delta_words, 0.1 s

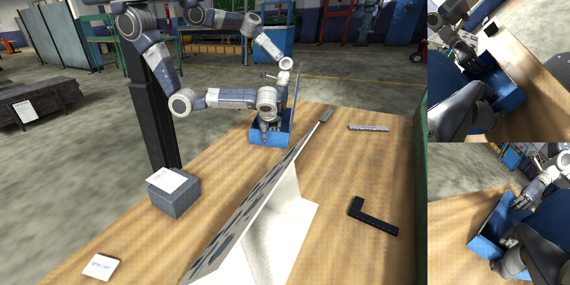R 181 486 794, 0 100 -3, 37 3 93, 20, tips 16 24 124, 21 59 126, 4 59 126, -12 73 121, -28 53 110. L 267 482 1003, 1 100 2, 44 -3 90, 3, tips 16 -36 124, 22 -55 126, 5 -54 126, -12 -53 121, -27 -51 109. Base. Camera 521, -4 53 85, 100 8 0

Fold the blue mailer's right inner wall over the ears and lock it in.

R left 2 down 2 near 5 cw 1 close 15t501517495i499485494m500491495r500498500l501498499 L right 1 down 3 away 3 tipaway 0 close 3t502465483i497518492m500511495r501506497l501501500 B500500500
